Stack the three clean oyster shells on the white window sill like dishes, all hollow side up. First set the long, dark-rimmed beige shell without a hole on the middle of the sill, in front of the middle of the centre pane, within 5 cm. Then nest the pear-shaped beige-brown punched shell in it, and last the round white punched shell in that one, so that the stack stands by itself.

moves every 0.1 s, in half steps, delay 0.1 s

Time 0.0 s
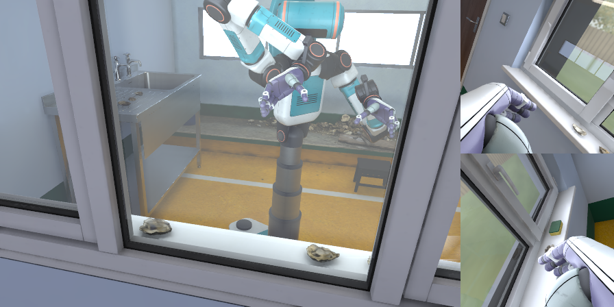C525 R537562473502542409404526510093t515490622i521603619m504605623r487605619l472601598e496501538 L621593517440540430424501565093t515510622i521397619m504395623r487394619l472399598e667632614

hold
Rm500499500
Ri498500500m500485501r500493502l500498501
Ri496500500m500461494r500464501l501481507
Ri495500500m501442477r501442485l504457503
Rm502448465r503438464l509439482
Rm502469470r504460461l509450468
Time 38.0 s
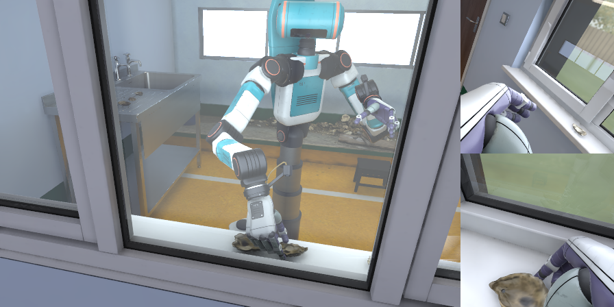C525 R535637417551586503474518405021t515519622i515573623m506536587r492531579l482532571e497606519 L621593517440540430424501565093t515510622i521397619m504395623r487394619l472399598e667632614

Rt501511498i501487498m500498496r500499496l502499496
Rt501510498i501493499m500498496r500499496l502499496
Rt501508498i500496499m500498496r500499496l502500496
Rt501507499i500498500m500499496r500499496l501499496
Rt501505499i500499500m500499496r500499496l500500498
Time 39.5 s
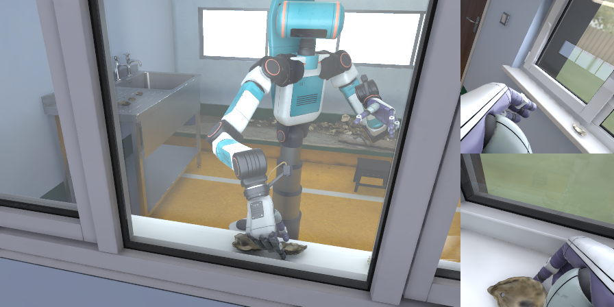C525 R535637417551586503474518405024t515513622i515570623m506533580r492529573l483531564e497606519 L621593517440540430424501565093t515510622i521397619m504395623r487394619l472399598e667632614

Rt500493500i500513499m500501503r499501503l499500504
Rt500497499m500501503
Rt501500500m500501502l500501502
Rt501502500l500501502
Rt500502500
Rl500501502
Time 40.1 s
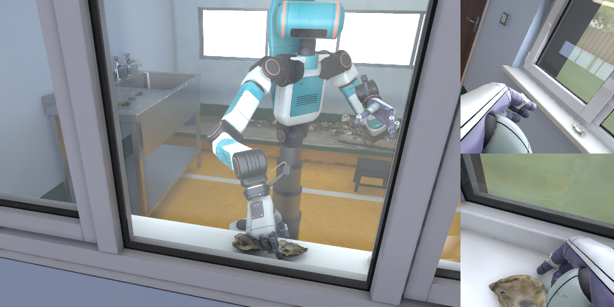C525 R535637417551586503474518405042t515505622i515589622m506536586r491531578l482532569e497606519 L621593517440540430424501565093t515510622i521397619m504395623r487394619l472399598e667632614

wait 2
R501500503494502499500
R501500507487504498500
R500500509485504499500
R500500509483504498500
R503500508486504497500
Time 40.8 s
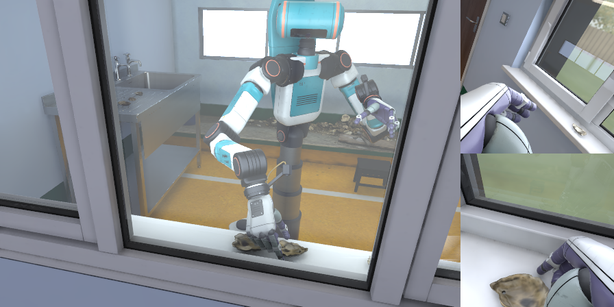C525 R535637418551586495472511405041t515506622i515589622m506536586r491531578l482532570e494609522 L621593517440540430424501565093t515510622i521397619m504395623r487394619l472399598e667632614

R502500505489504499500
R502500505492502498500
R500500504494502499500
hold
hold
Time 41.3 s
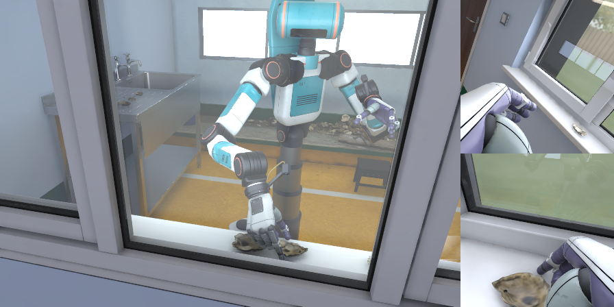C525 R535638419552584485469502405041t515506622i515589622m506536586r491531578l482532570e491612527 L621593517440540430424501565093t515510622i521397619m504395623r487394619l472399598e667632614

R502498501
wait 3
Rt500502500i500497500
Rt500505500i500493500
Rt500509500i500490500
Rt500510500i500491500
Ri500492500
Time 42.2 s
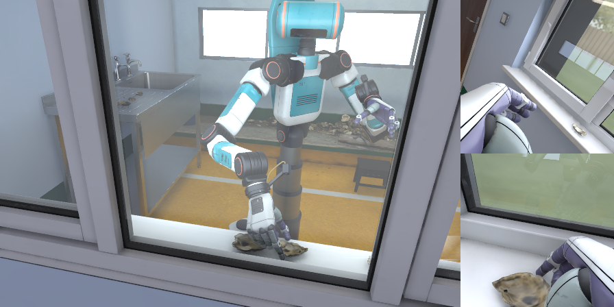C525 R535638419552584484469501405034t515510622i515582622m506536586r491531578l482532570e491612527 L621593517440540430424501565093t515510622i521397619m504395623r487394619l472399598e667632614

Rt500501500i500497500
Rt500497500i500493500l501500500
Rt501503500i501489500m500499496r500499496l501500497
Rt501508499i501487499m500498496l501499496
Rt501511499i501490500m500498496r500499496l502499496
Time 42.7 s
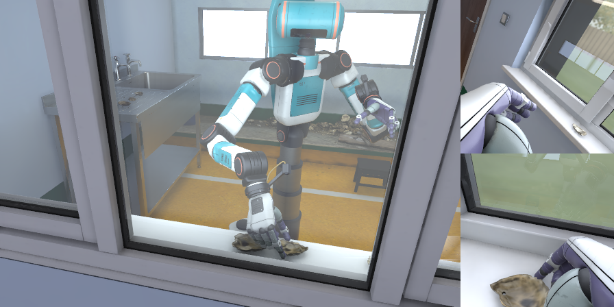C525 R535638419552584484469501405029t515511622i515576623m506536586r491531578l482532569e491612527 L621593517440540430424501565093t515510622i521397619m504395623r487394619l472399598e667632614

Rt501515498i501488499m500498496r500499496l502499496
Ri501487499m500498496r500499496l501500496
Ri501485498m500499496r500499496l501499496
Rm500499496r500499496l501499496
R500500500t501513498m500499496r500499496l501500496
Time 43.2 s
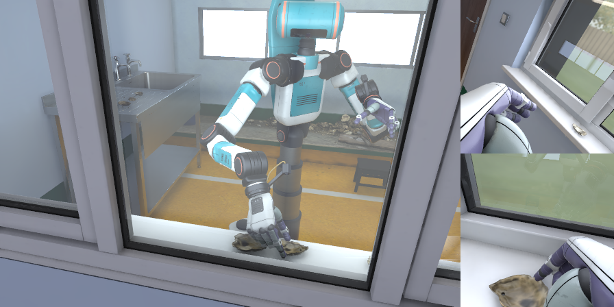C525 R535637419552584484469501405026t515513622i516575623m507533579r491529572l483531562e491612527 L621593517440540430424501565093t515510622i521397619m504395623r487394619l472399598e667632614

R500490500i501486498m500499496r500499496
R500472500m500499496r500499496e500496496
R490456502499500497500m500500496r500500496l500500499e492490498
R470454505500502496500e479484505
R444464510499506493500t500507499i501495499m500501498r500500497l500500499e467486517
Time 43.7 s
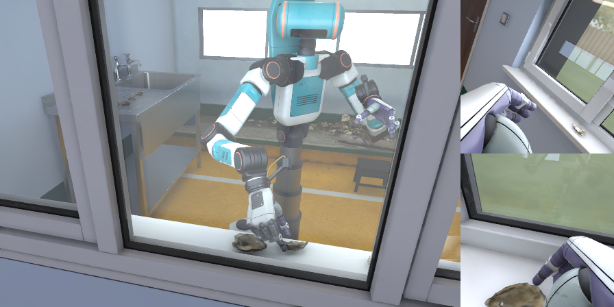C525 R535632419553584484469501405012t516521621i516565622m507532573r492528567l484531558e491611526 L621593517440540430424501565093t515510622i521397619m504395623r487394619l472399598e667632614

R420484511498508490500i500498500m500501498r500500497e458494530
R428498509498506490500t499497502i499512502m499504515r500503512l498502514
R464502504i498512502l499502514
Rt499496501
R502498501m500501504r499501503l500501504
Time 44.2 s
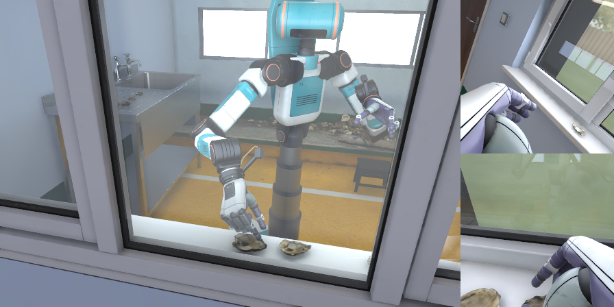C525 R520628421558579481465503406013t515524622i516569623m506534582r492530575l482531566e483609532 L621593517440540430424501565093t515510622i521397619m504395623r487394619l472399598e667632614

Rm500501501
Rl500500501
R504500500500498500500
R518502500499494502500t500496500i500504500
R530504497500490504500t500492500i500507500
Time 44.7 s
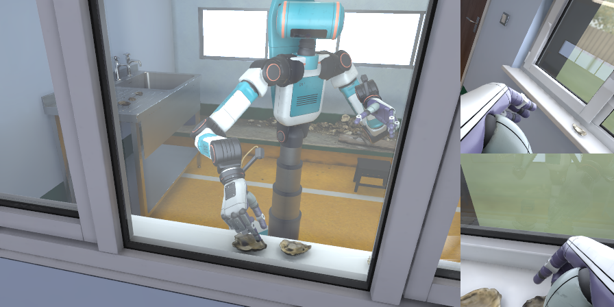C525 R521628421557580481466503406017t515523622i515572623m506536586r491531578l482532570e483609532 L621593517440540430424501565093t515510622i521397619m504395623r487394619l472399598e667632614

R538504497500486504500t500490500i500510500
R541504498500486504500t500489500i500511499
R543506499502486505500t500490500i500510499
R539506498501486507500
R536508496500486504500
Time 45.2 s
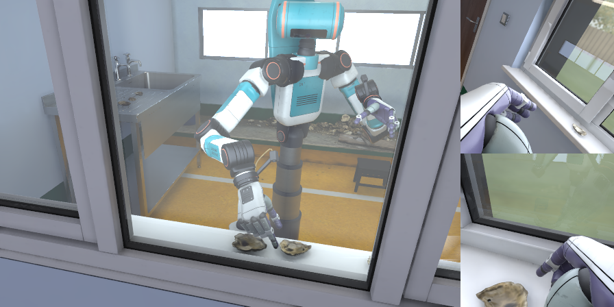C525 R531630420555583489478502402038t515509622i515586623m506537587r491531578l482532570e487608528 L621593517440540430424501565093t515510622i521397619m504395623r487394619l472399598e667632614

R528512498499490502500
R519516498499496502500
R512518499
R507520499e513514502
R503520499500500500500
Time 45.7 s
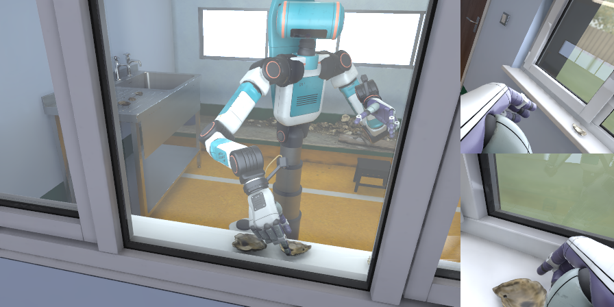C525 R537634420554584492484501401041t515507622i515588622m506537587r491531578l482532570e490609525 L621593517440540430424501565093t515510622i521397619m504395623r487394619l472399598e667632614

R502516501
R502512501
R502508501
hold
hold
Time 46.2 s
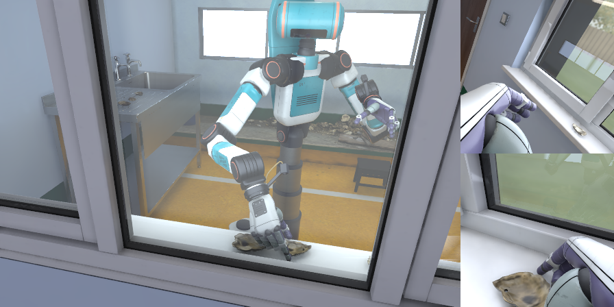C525 R538638419554584492484501401041t515507622i515588622m506537587r491531578l482532570e492611525 L621593517440540430424501565093t515510622i521397619m504395623r487394619l472399598e667632614

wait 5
Rt500503500i500497500
Rt500506500i500494500
Rt500509500i500491500
Rt500509500i500491500
Ri500492500
Rt500499500i500497500
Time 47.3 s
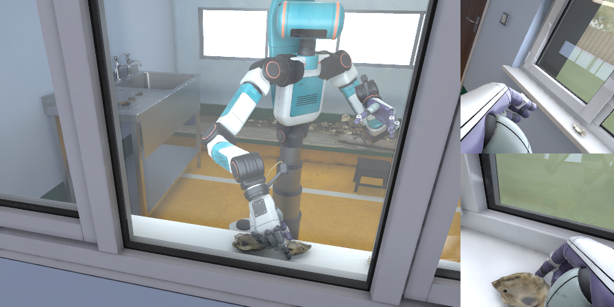C525 R538638419554584492484501401028t515515622i515580623m506536586r491531578l482532570e492611526 L621593517440540430424501565093t515510622i521397619m504395623r487394619l472399598e667632614

Ri500493500m500499499r500500498l501500500
Rt501504499i501489500m501498496r501499496l501499497
Rt501509499i501488500l502499496
Rt501510499m500498496r500499496
Rt501514498i501486499m500498496r500499496l502499496
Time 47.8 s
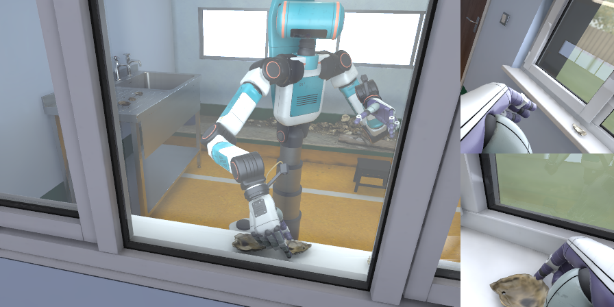C525 R538638419554584492484501401027t515513622i515576623m507535583r492530575l483531567e492611526 L621593517440540430424501565093t515510622i521397619m504395623r487394619l472399598e667632614

Rt501515497i501485498m500498496r500499496l501499496
Rm500499496r500499496l501499496
Rt500513498i501485498m500499496r500499496l501500496
Ri501484498m500499496r500499496
R499490502m500499496r500499496l500500498
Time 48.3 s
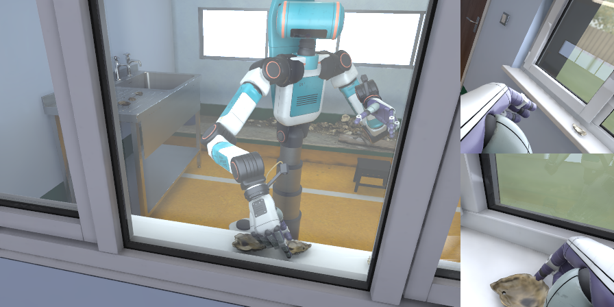C525 R538638419554584492484501401025t515514622i515576623m507532577r492529570l484530561e492611526 L621593517440540430424501565093t515510622i521397619m504395623r487394619l472399598e667632614

R499470502m500499496r500499496l500500498
R490456502501502498500
R469454504500506496500m500500497r500500496l500501499
R441464506499514493500e468492520
R415482509498520490500e460500534
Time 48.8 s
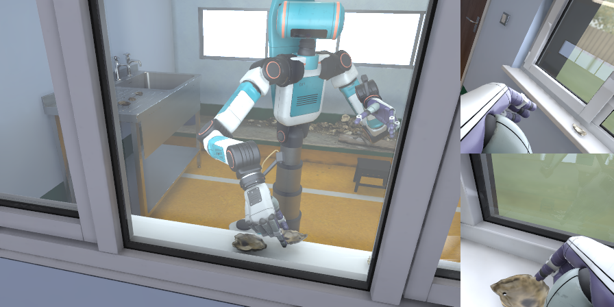C525 R533629420555583490480501402025t515514622i514575623m507531572r492528566l483530558e489608526 L621593517440540430424501565093t515510622i521397619m504395623r487394619l472399598e667632614

R410498510499522488500m500501498r500501497l500501500e460504540
R421504509498518490500e469504536
R440510508499512493500e480506526
R462516505
R479518503500502500500
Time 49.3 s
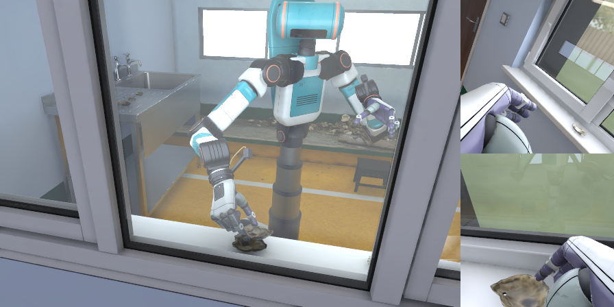C525 R513629422560577480465503406025t515514622i514575623m507532570r492529564l483532557e480609534 L621593517440540430424501565093t515510622i521397619m504395623r487394619l472399598e667632614

hold
hold
hold
R500506500
R500512500
R502514501
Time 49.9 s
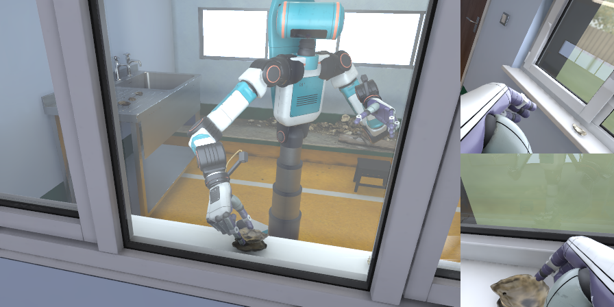C525 R511632422560578480465503406025t515514622i514575623m507532570r492529564l483532557e480609536 L621593517440540430424501565093t515510622i521397619m504395623r487394619l472399598e667632614

R499514502
R499512502
R500506500
R500502500
hold
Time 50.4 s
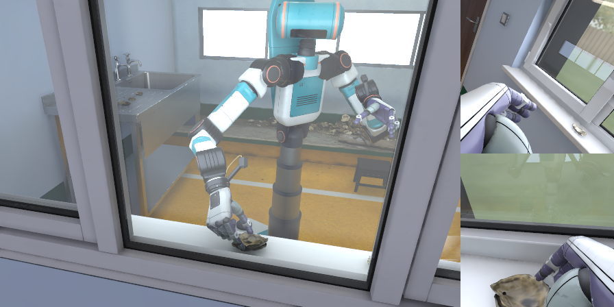C525 R511635422560578480465503406025t515514622i514575623m507532570r492529564l483532557e480611536 L621593517440540430424501565093t515510622i521397619m504395623r487394619l472399598e667632614

hold
hold
hold
hold
R500502500
hold
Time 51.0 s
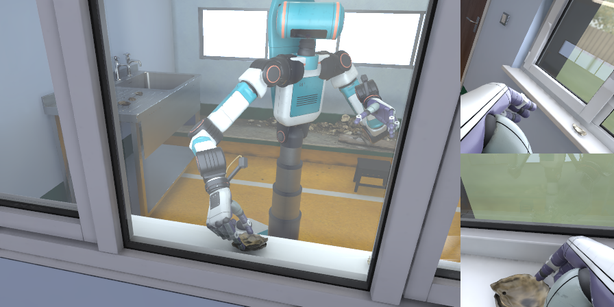C525 R511635422560578480465503406025t515514622i514575623m507532570r492529564l483532557e480611536 L621593517440540430424501565093t515510622i521397619m504395623r487394619l472399598e667632614

hold
Rt499510498i502488499
Rt500503500i501496500r500500499
Rt500499500i500501500r500500501
Rr499500500
Rt500499500i499501500r500500499
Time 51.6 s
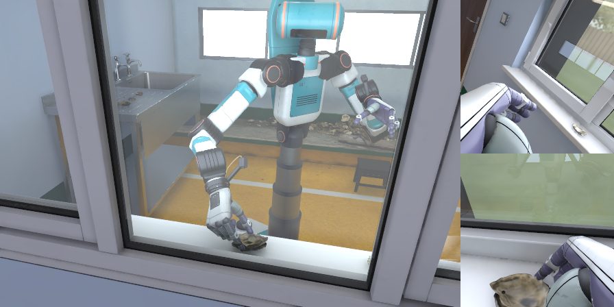C525 R511635422560578480465503406027t515513622i515577623m507532570r492529564l483532557e480611536 L621593517440540430424501565093t515510622i521397619m504395623r487394619l472399598e667633614

Rt500499500r500500499
Rt500497500i500503500m500500501r501500500
Rt500493499i500508499m500500503r500500503l500500502
Rt500492499i501510499m500502511l500499506
Rt500493500i501509499m500503510r499501509l500500510
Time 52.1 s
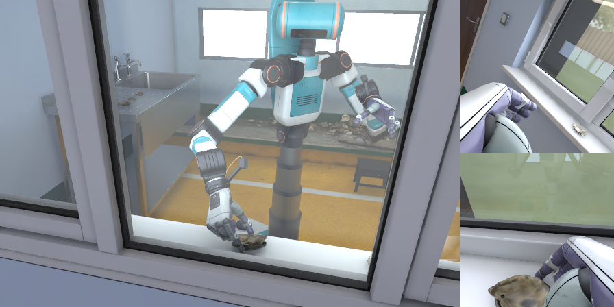C525 R511635422560578480465503406032t515509622i514581623m507532570r493529565l483532557e480611536 L621593517440540430424501565093t515510622i521397619m504395623r487394619l472399598e667632614

Rt500497500m500502509l500500506
Rt500501500m499502507l500500506
Rm499501506r499501503l500500504
Rt500502500r499501503
hold
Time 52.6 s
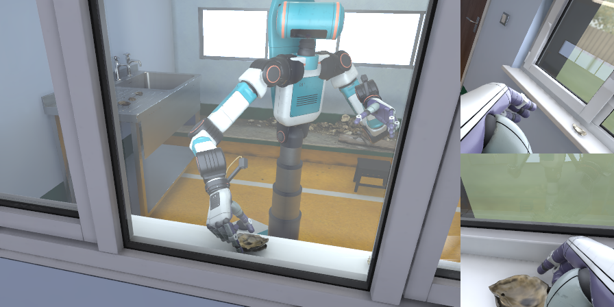C525 R511635422560578480465503406043t515504622i515589622m506535584r492530575l482531567e480611536 L621593517440540430424501565093t515510622i521397619m504395623r487394619l472399598e667632614

Rm500501501r500501502l500501502
hold
Rl500501502
hold
Rl500501501
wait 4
R500494500
R502472501
R504450502
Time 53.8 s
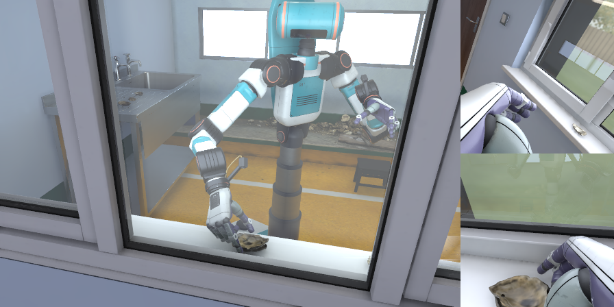C525 R511634422560578480465503406043t515505622i515590622m506536586r491531579l482532570e480611536 L621593517440540430424501565093t515510622i521397619m504395623r487394619l472399598e667633614

R519446498500502500500e501486489
R540454496497502496500e513496484
R565474490496504494500e524510483
R586494490496504491500e539524481
R596502488495504488500e547532481
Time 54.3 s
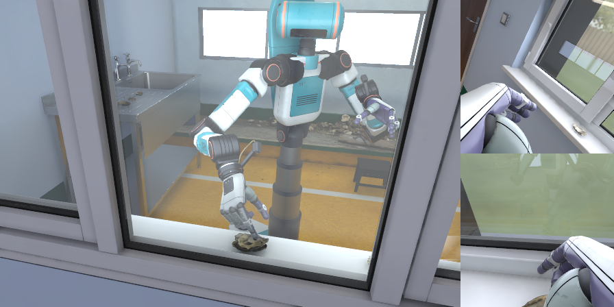C525 R522624421561575477463502407043t515505622i515590622m506536586r491531579l482532570e482609533 L621593517441540430424501565093t515510622i521397619m504395623r487394619l472399598e667632614

R596502488495504488500e554532482
R596504488495504488500
R598504489494506490500
R598504489494506490500
R596502488492504489500e570528486
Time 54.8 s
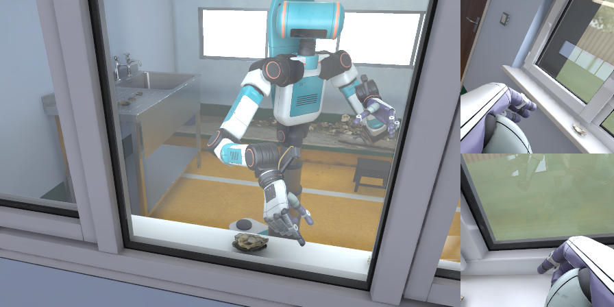C525 R549625416567568470459501409043t515505622i515590622m506536586r491531579l482532570e497617527 L621593517441540430424501565093t515510622i521397619m504395623r487394619l472399598e667632614

R590504487494504490500e573526488
R584504489496504491500
R573502492496504491500
R559502494496504494500
R543500495496502494500
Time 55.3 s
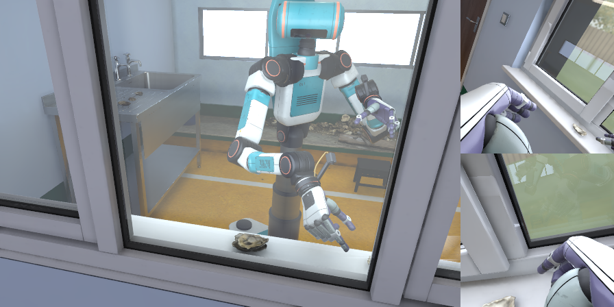C525 R572625413572560465455501410043t515505622i515590622m506536586r491531579l482532570e515623524 L621593517440540430424501565093t515510622i521397619m504395623r487394619l472399598e667632614

R529500497
R513500500
hold
hold
R500500500
hold
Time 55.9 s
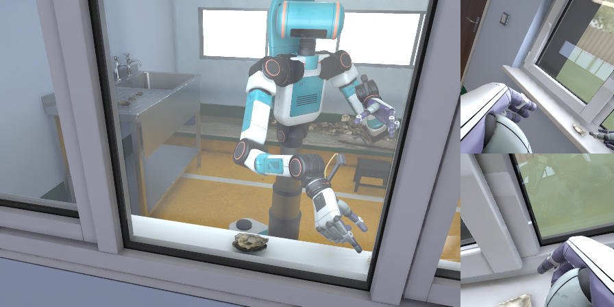C525 R578626412573558464455501411043t515505622i515590622m506536586r491531579l482532570e520623523 L621593517440540430424501565093t515510622i521397619m504395623r487394619l472399598e667632614

hold
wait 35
R517508493504502509500
R533520483509502518500
R544526480510500521500e535470466
R540530482510500521500e519460463
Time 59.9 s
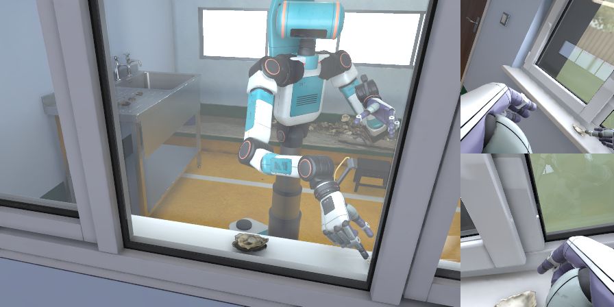C525 R583629409568565466454501411043t515505622i515590622m506536586r491531579l482532570e524621520 L621593517441540430424501565093t515510622i521397619m504395623r487394619l472399598e667632614

R523532485504502513500e508468475
R513534491e505486489
R508530497e502496496
R503518499
R500508500
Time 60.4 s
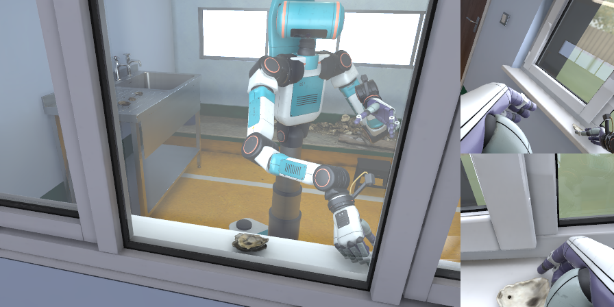C525 R588638406562572468454500411043t515505622i515590622m506536586r491531579l482532570e527615514 L621593517440540430424501565093t515510622i521397619m504395623r487394619l472399598e667632614

hold
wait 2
Ri500490501
Rt500504500i500487501
Rt500507500i500488501
Rt500510500i500493500
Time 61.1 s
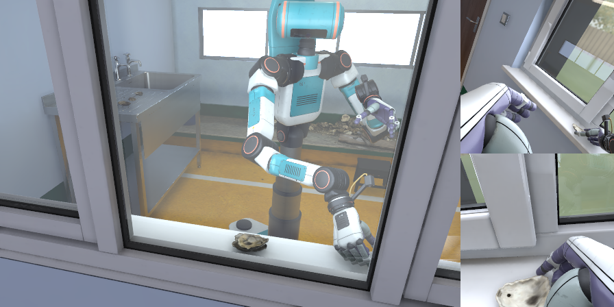C525 R588639406562571468454500411039t515506622i515582623m506536586r491531579l482532570e527615515 L621593517440540430424501565093t515510622i521397619m504395623r487394619l472399598e667632614

Rt500509500i500496500
Rt500499500r500500499
Rt500502500i500490500m500499497r500499496l501500498
Rt500507500i501485499m500498496l502499496
Rt501510499i501488499m500498496r500499496
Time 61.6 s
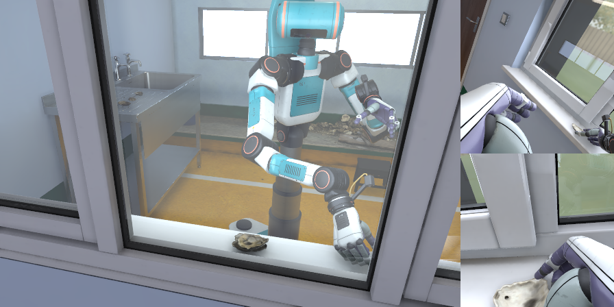C525 R588639406562571468454500411033t515509622i515577623m506536586r491531578l482532570e527615515 L621593517440540430424501565093t515510622i521397619m504395623r487394619l472399598e667632614

Rt501518497i502482497m501498496r500499496l502499496
Rm501498496r500499496l501499496
Rt500516498m500499496r500499496l501499496
Rm500499496r500499496l501499496
Rm500499496r500499496l501500496
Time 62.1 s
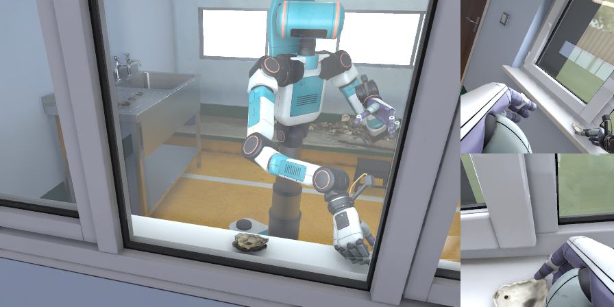C525 R588639406562572468454500411029t515511623i515576623m507533580r492530572l483531563e527615515 L621593517440540430424501565093t515510622i521397619m504395623r487394619l472399598e667632614

Rm500499496r500499496
R500492500t501516497m500499496r500499496l500500498
R502474501i501482498m500499496r500500496l500500498
R496454503
R485442504m500500497r500500496l500501499
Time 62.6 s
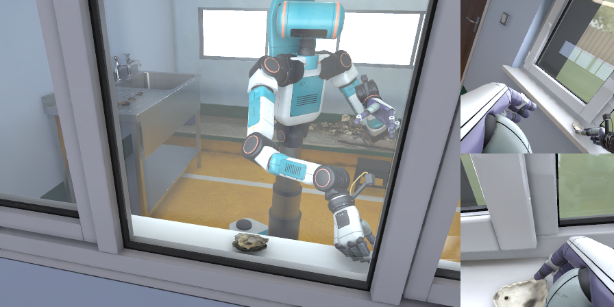C525 R588636406562571468454500411028t515511623i515576623m507532574r492528567l483530558e527615514 L621593517440540430424501565093t515510622i521397619m504395623r487394619l472399598e667632614

R465446507
R436466512501498498500
R410488517500498496500
R401496519498498495500e413506530
R398498520500498496500e414500533
